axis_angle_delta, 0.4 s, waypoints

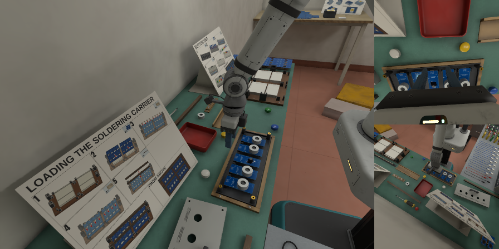R 512 62 875, 0 1 -100, -11 -99 -1, 46. Base. Camera 451 613 1370, 30 -73 -61, -94 -33 -6

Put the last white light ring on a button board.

position: 9.9 -11.6 0.1; rotation: -0.81 -0.59 -0.01 0.3
base: 0.0 0.0 0.0
